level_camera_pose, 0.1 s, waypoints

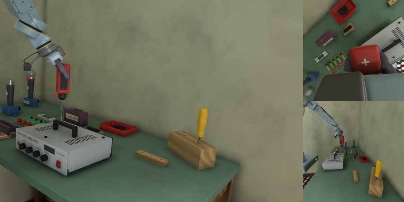R -319 95 924, 51 81 28, 49 0 -87, 41. Base. Camera 352, 2 18 98, 100 -10 0
R420524481551581528549500413041 B500500500

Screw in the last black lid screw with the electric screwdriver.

R421526481551582528547501412032
